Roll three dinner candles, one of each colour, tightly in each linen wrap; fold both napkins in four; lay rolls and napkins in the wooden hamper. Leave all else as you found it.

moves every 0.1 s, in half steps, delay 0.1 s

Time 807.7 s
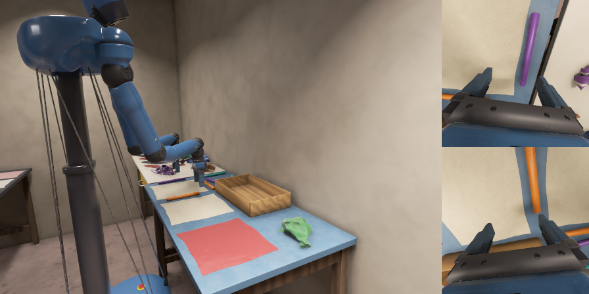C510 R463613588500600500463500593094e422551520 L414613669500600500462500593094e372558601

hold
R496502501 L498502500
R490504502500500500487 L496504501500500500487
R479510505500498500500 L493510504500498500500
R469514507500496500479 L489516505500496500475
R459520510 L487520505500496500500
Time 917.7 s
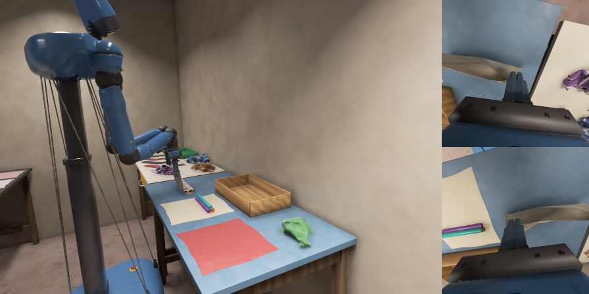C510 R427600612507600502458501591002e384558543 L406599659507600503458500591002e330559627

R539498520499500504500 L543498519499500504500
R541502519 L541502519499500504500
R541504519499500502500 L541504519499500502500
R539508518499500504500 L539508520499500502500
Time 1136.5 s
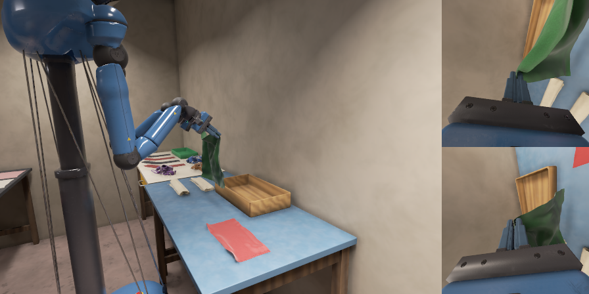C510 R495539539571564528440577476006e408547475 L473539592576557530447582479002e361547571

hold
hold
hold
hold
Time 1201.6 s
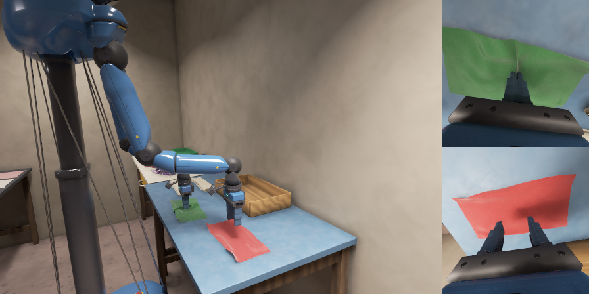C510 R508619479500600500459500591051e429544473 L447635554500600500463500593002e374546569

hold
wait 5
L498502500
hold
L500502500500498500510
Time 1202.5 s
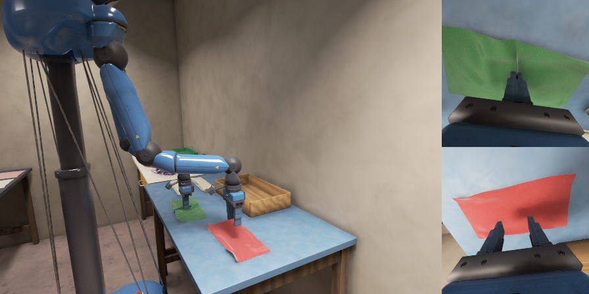C510 R508619479500600500459500591051e429544473 L447635554500600500463500593002e375546569

hold
hold
hold
L500500500
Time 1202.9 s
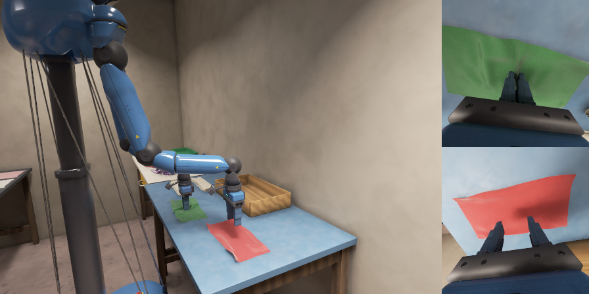C510 R508618479500600500459500591051e429544473 L447636554500600500462500593012e375546569

L500498500
L500500500500500500512
hold
hold
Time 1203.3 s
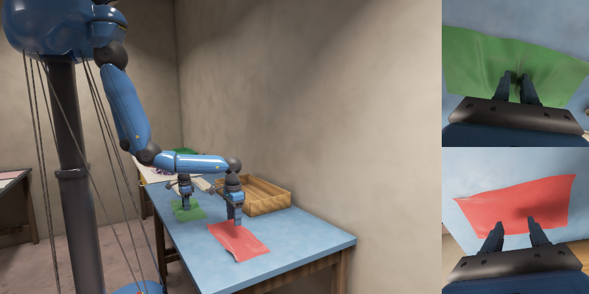C510 R508619479500600500459500591051e429544473 L447636554500600500462500593024e375546569

L500502500
L500502500500500500512
hold
hold
hold
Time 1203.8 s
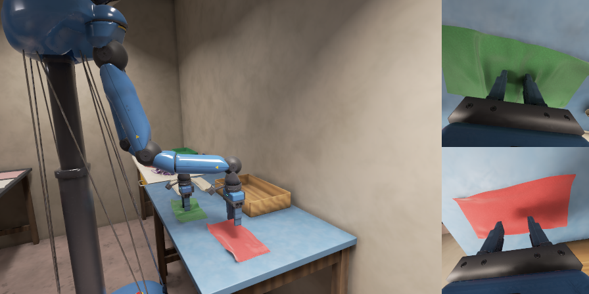C510 R508618479500600500459500591051e429544473 L447636554500600500462500593036e375546569

L500504500500500500512
hold
L498502500
hold
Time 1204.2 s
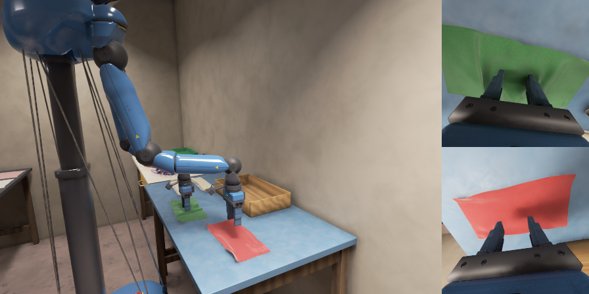C510 R508618479500600500459500591051e429544473 L447636553500600500462500593047e375546569

L498502500500500500513
hold
hold
hold
L498504500500502500510
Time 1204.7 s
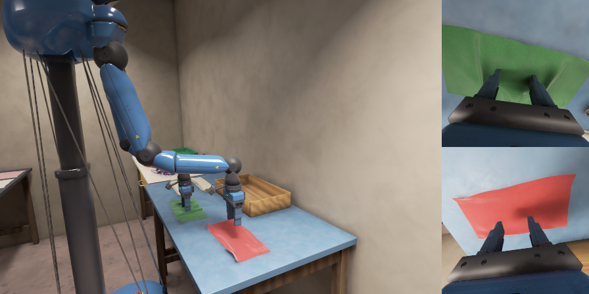C510 R508619479500600500459500591051e429544473 L447636553500600500462500593060e375546569

hold
L498502500
hold
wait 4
L500496500
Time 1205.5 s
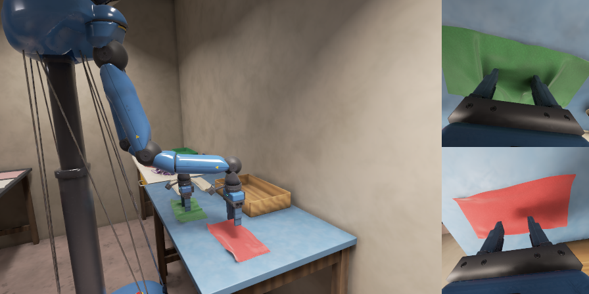C510 R508619479500600500459500591051e429544473 L447636553500600500463500593070e375546569

L498492500
L496486499
L493478497498498500500
L491472496
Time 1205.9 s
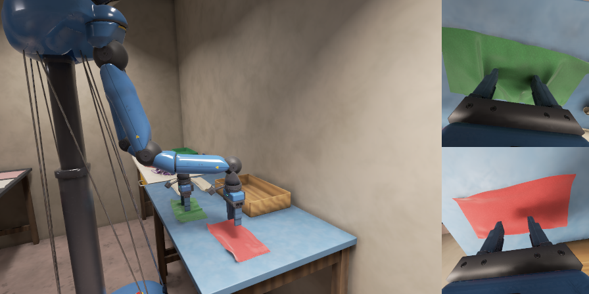C510 R508619479500600500459500591051e429544473 L447633553500600500463500593070e374546569

L487470497500500502506
L482472494
L477476491500500500510
L477482489
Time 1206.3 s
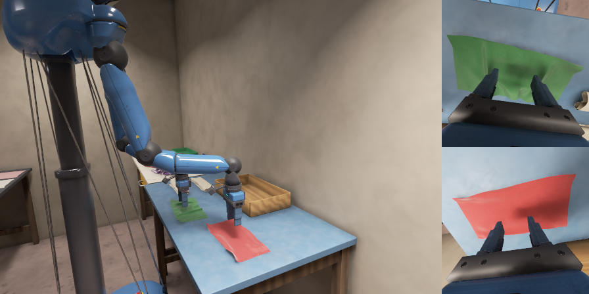C510 R508619479500600500459500591051e429544473 L443627552499600500462500593074e369547570

L479486490
L485490495
L491492496
hold
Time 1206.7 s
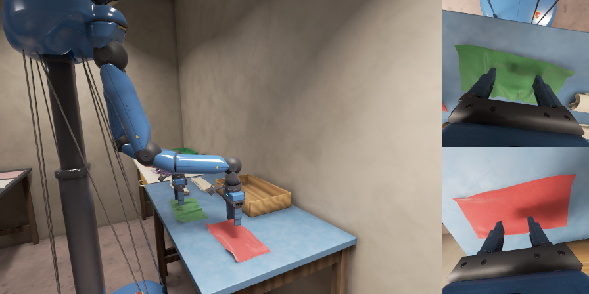C510 R508618479500600500459500591051e429544473 L439624551500600500462500593080e365547571

hold
hold
L498504500
L496508499
L493516497
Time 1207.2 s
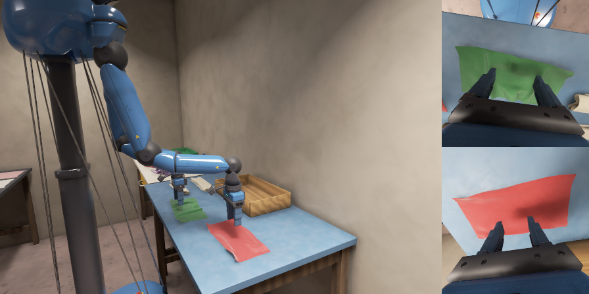C510 R508619479500600500459500591051e429544473 L439624550500600500462500593080e364547571

L491522498
L489528498
L489530496
L489530496
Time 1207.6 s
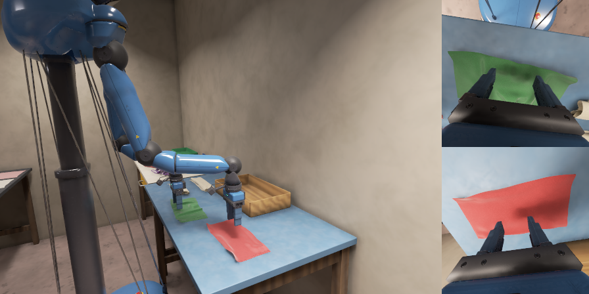C510 R508619479500600500459500591051e429544473 L437630550499600500462500593080e364547571

L491524498
L493516497
L495510497502500500500
hold
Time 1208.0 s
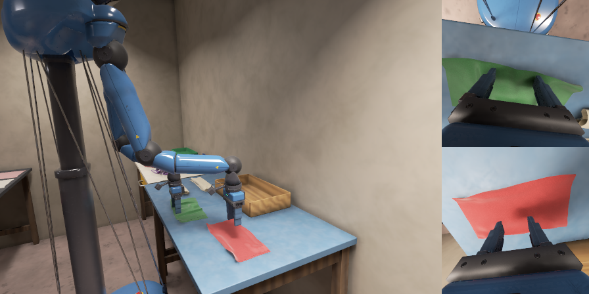C510 R508619479500600500459500591051e429544473 L435635549500600500462500593080e364547571

L500502500
hold
hold
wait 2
L500502500
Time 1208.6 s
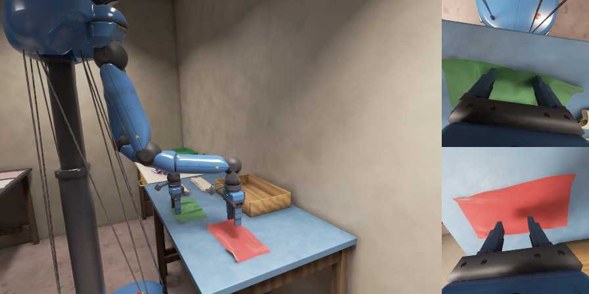C510 R508619479500600500459500591051e429544473 L435635549500600500462499593080e364547571

L500504500
L500504500
hold
L498504500500500500494
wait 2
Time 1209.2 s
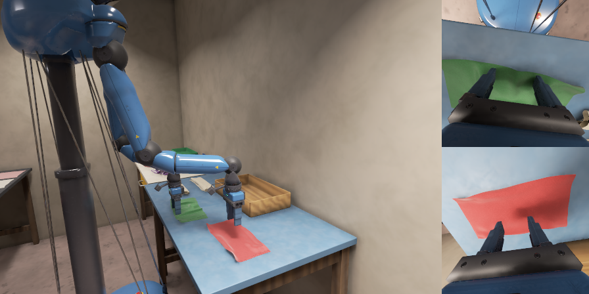C510 R507618479500600500459500591051e429544473 L435636549500600500462500593080e364547571

hold
L498504500500500500497
hold
L499506502500500502494
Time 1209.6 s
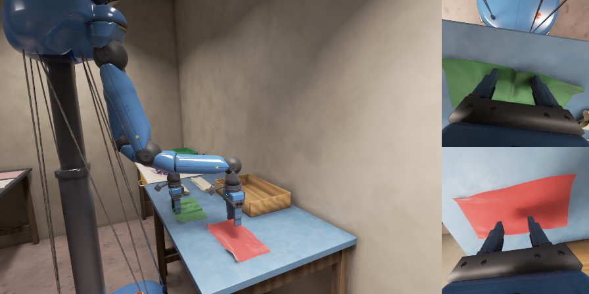C510 R508619479500600500459500591051e429544473 L435636549500600500462500593071e364547571

hold
L498504500500500500497
hold
hold
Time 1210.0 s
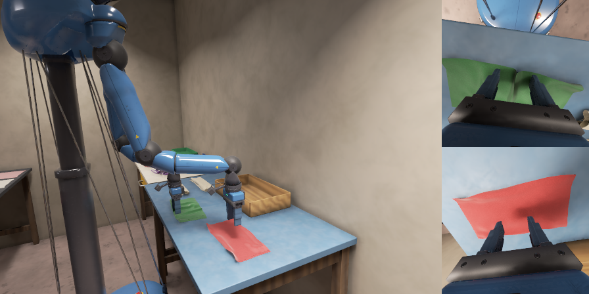C510 R507618479500600500459500591051e429544473 L435636549500600500462500593063e364547571

L498506500
hold
L498504500500500502497
L498504500500500502496
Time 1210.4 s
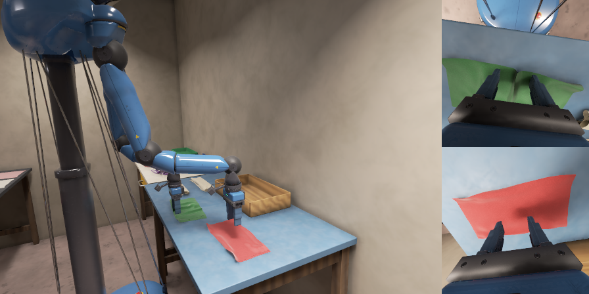C510 R507618479500600500459500591051e429544473 L435636549500600500462500593060e364547571

hold
L497506503500500500494
hold
L496506501500500500494
